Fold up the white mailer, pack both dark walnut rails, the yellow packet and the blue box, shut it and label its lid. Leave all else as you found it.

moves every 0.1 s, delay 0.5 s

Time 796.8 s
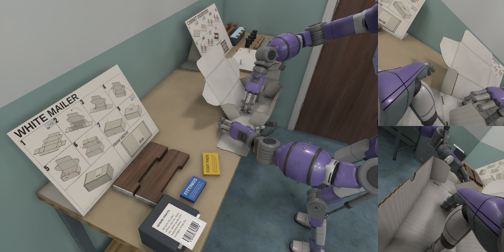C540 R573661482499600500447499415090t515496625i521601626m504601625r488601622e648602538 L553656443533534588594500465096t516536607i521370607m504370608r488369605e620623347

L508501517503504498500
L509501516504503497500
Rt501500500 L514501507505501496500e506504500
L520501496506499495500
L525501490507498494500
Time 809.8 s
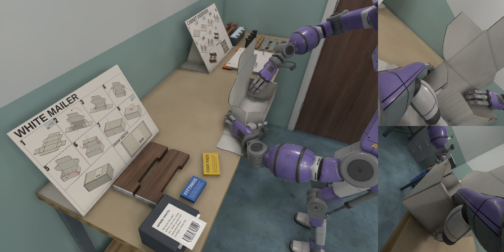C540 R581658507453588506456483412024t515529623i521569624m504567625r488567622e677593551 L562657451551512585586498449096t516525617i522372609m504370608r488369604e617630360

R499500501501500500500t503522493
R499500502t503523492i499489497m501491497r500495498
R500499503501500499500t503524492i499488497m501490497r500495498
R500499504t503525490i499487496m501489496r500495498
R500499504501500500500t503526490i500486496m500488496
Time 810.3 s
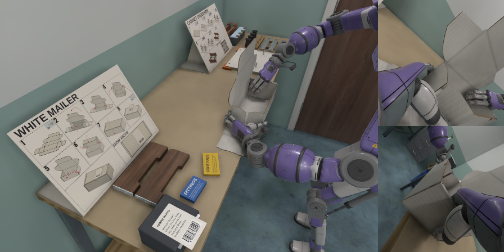C540 R581658507453588507456483412021t515530623i521567624m504566625r488566622e677593551 L562657451551512585586498449096t516525617i522372609m504370608r488369604e617630360

R500498504501501500500t503527489i500486496m500488496
R500498504501501499500
R500498503t502527488i499487496m500488496r500496499
Rt502526488i499487496m500488496r500496499
R499498500500500500500t502524489i499489496m500489496
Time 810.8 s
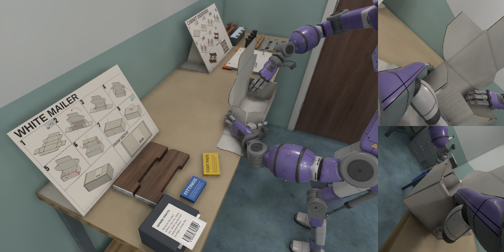C540 R581657508454588507456485411018t516532623i521565624m504565625r488564621e677593552 L562657451551512585586498449096t516525617i522372609m504370608r488369604e617630360

R499499500i500488496
Rt503525488m501488495
Rt503526488i500487496m501487495
hold
hold
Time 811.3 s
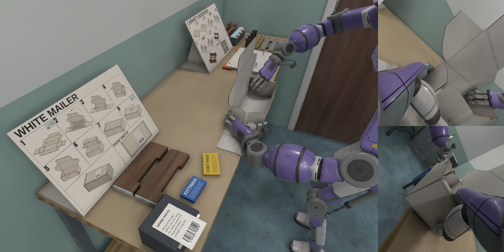C540 R582657509454588509456486411004t516540622i521558623m504559624r487562621e677592552 L562657451551512585586498449096t516525617i522372609m504370608r488369604e617630360

R500504500503501503500t502524489i499489495m501489495
R500508499506501505500t501519492i499492497m501491496
R500509499505501504500t501515494i499495498r501498500
R499508499t500513495i499496498
R499510500t500512496i499497499m501492497r500499500
R499511500t501510496i500498499m501493497e497501499
Rt501510497i500499500
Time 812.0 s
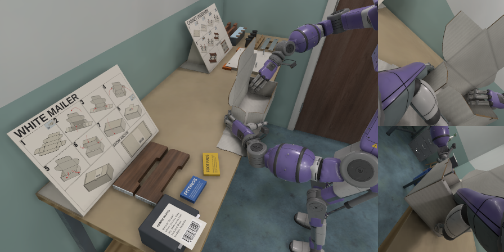C540 R581657509453588510456487411004t516539623i522558624m503559625r487561621e677592552 L562657451551512585586498449096t516525617i522372609m504370608r488369604e617630360

R500509501t502509497m501494498
Ri500500501m501495498
hold
Rm500495498
hold
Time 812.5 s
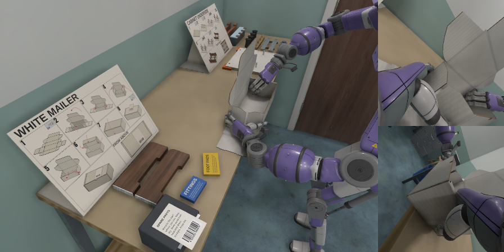C540 R581659509450585515456489411005t514538623i520558624m504558625r488561621e678593551 L562657451551512585586498449096t516525618i522372609m504370608r488369604e617630361

R500507501t503512496i500497498m500494497 L500503500i500503502
R500503501497499497500t505522491i500491496m500491496r500498500 L500500499t500499500i500501501r499500500
R499498502494499495500t506528487i500488495m501489495r500497499 L499497497t500501500i500499500r499500500
R499497501t506528486 L499497497t500502499i500499499r500499500
Rt506528486i499488495m501487494r501496499 L499497497t500503499i500498498r501500500
R501499499499500500500 L496497489t500503498i500497497r501500500
L491496479t500505496i500497497r500501500
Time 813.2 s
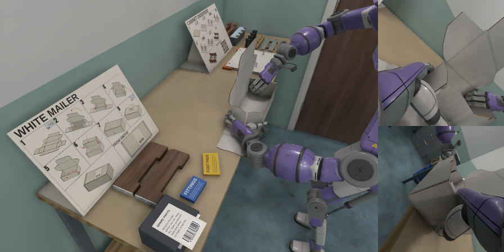C540 R581659509451586514455489411005t514538623i521558624m504558625r487560621e677593551 L562657451551512585586498448096t516525618i522372609m504370608r488369604e617630361

R500500500499500500500 L489495474t500509492i500500499
L491494473t501511488r499500501
Ri499486494 L496490475t496507492i499502501
Rt503524489i499487495m500488495 L502486476t499503495e504489479
Rt504527487i499486494m500487494 L506483477t499500499
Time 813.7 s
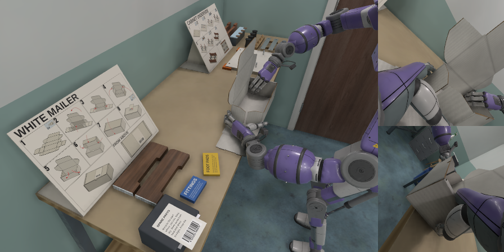C540 R581658509454588510456487411004t515539623i521557624m505558625r488560621e676592552 L561656448552510585585498448096t516527617i522369607m504370608r488369604e617630359

L506484479
L504490487
Ri500485494
L501500500
hold
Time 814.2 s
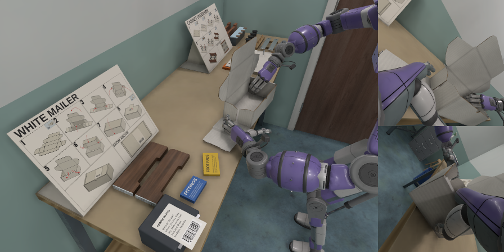C540 R581658509454588509456487411003t516539623i521558624m504557625r488558621e676592552 L559650435552510585586498448096t514537605i521370607m504370608r487369605e617626352

Rt503521491i499489495m501490495 L499499499500500501500t500497503i500503503m500503503r500504503
Rt501507498i499496499m500497499r500499500 L494495496496501507500t500491508i500509508m500508508r500509508
Rt500499500i500501500m500501500r500501500 L488490492491501513500t500488510i500513510m500511510r500513510
Ri500502500r500502500 L485486490488501516500t500490508i500514510m500512509r500513509
R500498500t500499500i500502500m500502500r500502500 L485486490487501516500t500493505i500514509m500513508r500513509
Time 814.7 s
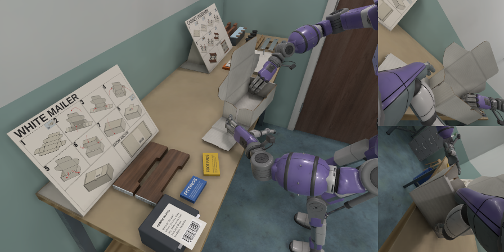C540 R581658509454588509456487411003t516540623i521558624m504557625r488558621e676592552 L560647430552510585585498448096t515537606i521370607m504370608r487369605e620623346

R502491499499504495500t500499500i500502500m500502500r500503500 L485485491488501517500t500495503i500512508m500513508r500512507
R503482498498508489500t500494500i500506500m500507500r500506500 L486486491488501516500t500496502i500513506m500512505r500512505
R503476497498511486500t499487501i500512501m500512500r500510500 L488487491489501517500t500496502i500514503m500512503r500513502e491480486
R502476497498511486500t499482501i500517501m500514500r500511501 L491490490491501517500t500494503i500512502m500512501r500511501
R500473495496509486500t499480501i500519501m500517500r500514501e488487503 L499496490494502519500t500492504i500510499m500512500r500512500
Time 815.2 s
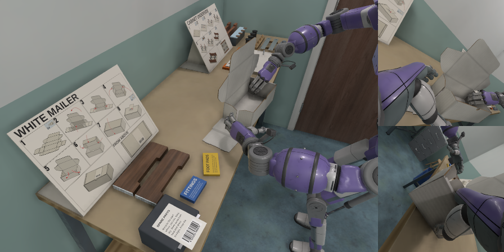C540 R581658509454588509456486411008t516537623i521560625m504559625r488559621e676592552 L556643427550529582584506447096t515525616i521384618m504382619r487383616e617619343

R498470493493506486500t500483500i500515500m500515500r499517501e484486502 L507500489497502519500t500492504i500510499m500512500r500512500
R495466491492504486500t500489500i500507500 L512503489498502520500t500490504i500503500m500511500r500510500
R493467489491503486500t500494500 L513503488499502520500t500490502i500505500m500505500r500505500
R488479483494502489500 L512503489499502520500t500490501m500504500r500502500
R483494476497502493500 L512505489500502520500t500490500
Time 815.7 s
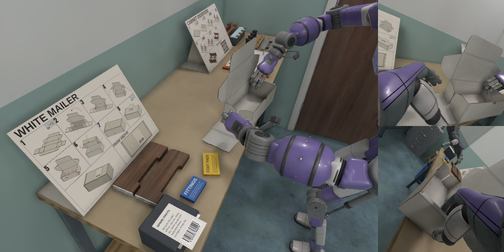C540 R583649508474596512441494419037t515523624i521575626m504573625r488571621e674588553 L549638422538557573579521443096t515517620i521405626m504402625r487402622e612609336

R480503472500502495500 L511512493502500520500t500490500
R482506474500502495500 L511519497504497519500t500498500i500502500m500501500
R487518481 L512524501506495518500t501489501i500508500m500504500
R494533491 L512525501506495518500t500498500i501500500m500499500
R497543497e497516492 L512526502506495518500m500499500
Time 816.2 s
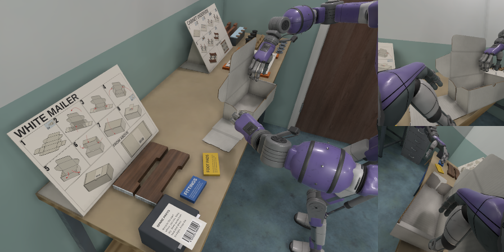C540 R580635501496600501435498424063t515508624i521586626m504585625r487586622e664582553 L554640416517570570565545439073t515502625i521414625m504414625r488413622e623611333

R498543497 L511526501506495519500t500501499i500495500
R498540497 L511527501506495519500i500498500
R499535497 L509529500506495519500
R498525499 L501538497507493517500
R499516499 L493547494507491515500e484516536
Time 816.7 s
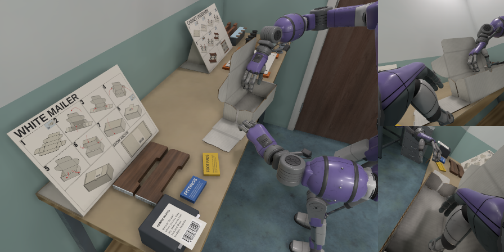C540 R574645492501600501434501425063t515508624i521586626m504585625r487586622e652587547 L559650415490565575549569447060t515492625i521418625m504416625r488413622e641625344

R500508500 L490550493507490513500e473513531
Ri499502500 L490545494506491511500
Rm500502500 L491538495504493508500
L492528497501495502500m498511500r499509500
L493518498r498519501
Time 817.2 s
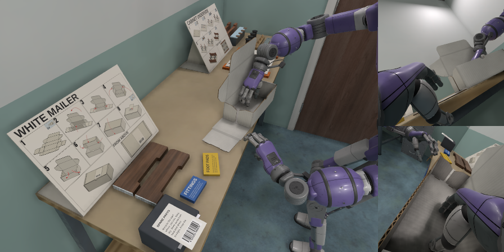C540 R572661491501600500434500425062t515508624i522584626m504585625r487586622e650595543 L561666414463547580529588461063t515492624i521415625m504415625r488413622e650636364

Rt501498500i500501499 Lm497528501r498526502
Lm497532501r498529502
Lm496535500r498532501
Rt502498500i500501500m501501501 Lm496537499r498534501
R500507501 Lm496538498r498536500
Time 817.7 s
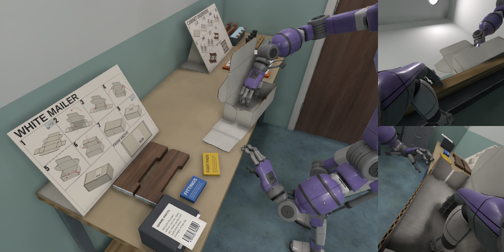C540 R573661491500600500434500425061t514509624i521585626m504586625r487586622e650596543 L558679413446529579513596474074t515492624i521415625m508393623r489394619e635639376

Rt502497501i500500501 Lm496538497r499537499
Lm496541496r499539497
Lm496542495r499540496
Rt502496500m500501501 Lm496543494r500541495
Lm496543493r500541496
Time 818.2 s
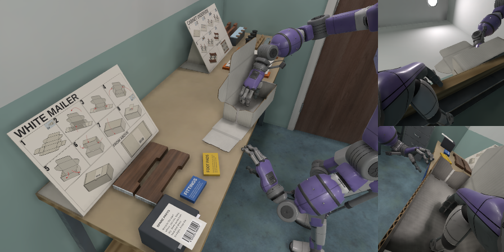C540 R573661491500600500434500425062t514509624i521586625m504586625r487586622e650596542 L558679413446528579512596474072t515492624i521415625m508397624r488396620e635640376

Rt501501500i500498500m500499500 Lr501542495
Rt501506500i500496500m500498500 Lm497542492r501542495
R496502500500500499500t501507500m500497500 L497502500500500499500t500503500i500497500m497539493r501539495
hold
R497502500500500500500i500496500 Li500497500
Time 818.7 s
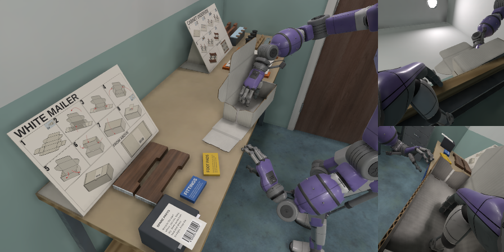C540 R573661491500600500433500425061t515510625i521586626m504586625r487586622e650596542 L558678413446527580510596474070t515492624i521415625m507401625r487401620e634640376

Lm499528493r503526495
Lm499527493r503525495
R498502499 Lm500527494
Rt500500499i500501500m500501500 L499509495m500526494r503524496
Rt500499500 L501503494r503523496
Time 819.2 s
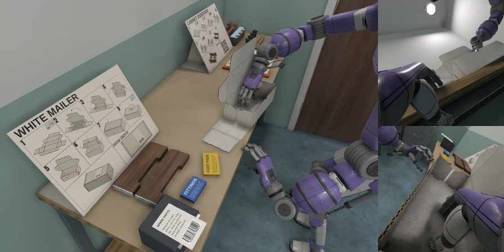C540 R572661491500600500434500425057t516512625i521583626m504584625r487586622e650596542 L558675414446523581504597475067t515494624i521412625m503413624r484415622e634640377

Rt500498500i500502500m500502500 L503498493m501524495r504521496
Rt500497500i500503500 L505494493m502521495r503518496
R501502499500497500500 L512496493500497496500m503516496r503514497
R505502498500492500500i500503500 L519499494500494498500m502498501
R508502496500489500500t499498500 L525501494500491499500m501479505r501491502
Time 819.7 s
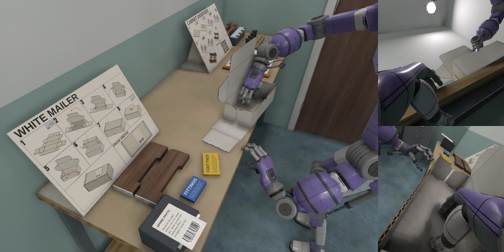C540 R572661491500600500434500425054t515513624i521581625m504583625r487586622e650596542 L558674414446524581505597475067t515495624i521411625m501416624r485417622e635640377

R509502496500488499500 L527501495500491499500m500478504r499483503
R506502497500490499500 L528502495500491499500m501483502r499482503
L527502495500491500500r499485501e532494507
R502502499 L521509496501493500500
L510518499
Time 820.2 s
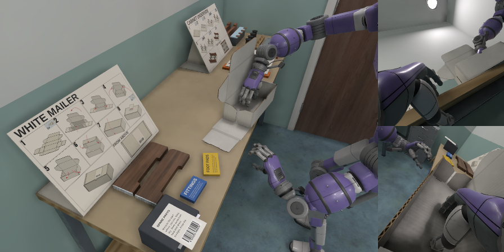C540 R573661490499600500439500421058t515511624i521584625m504585625r487586622e650596542 L564672411442527577511596474059t515495624i521411625m503433622r489435618e647640376

L502519500
L499510500
hold
hold
hold
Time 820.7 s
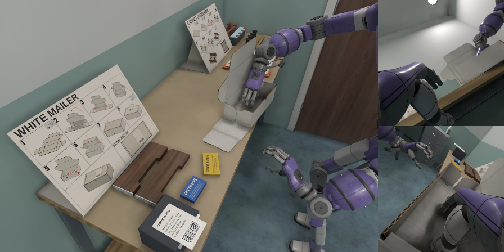C540 R575661489500600500448500415060t514510624i521585625m504585625r487586622e649596542 L576674408432527568515596477069t515496624i521411625m504412625r488412622e663638380

hold
hold
L501501500
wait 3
R499502501501504500500
R497502502501509500500
R496503503501512499500
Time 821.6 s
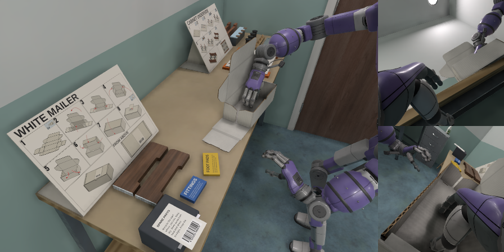C540 R575661489500600500448500415060t514510624i521585625m504585625r487586622e649596542 L576678408432527568515596477069t515496624i521411625m504412625r488411622e660639380

R496504503501511499500t501499500i499501500m500501500
R498506503501507499500
R499508502i499502500
Rt500499500m499502501
R500500500500500500500
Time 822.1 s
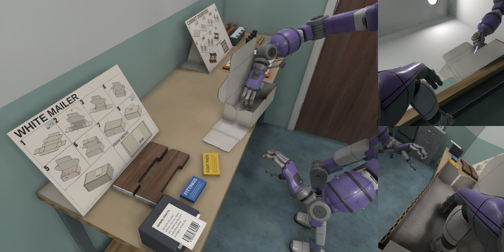C540 R574661489500600500443500418060t514509624i521584625m504585625r487586622e650596542 L576678408432527568515596477069t515496624i521411625m504412625r488411622e660639380

Ri498503500
Ri499502500
Ri501500500
R500501501i501499500
R500502501
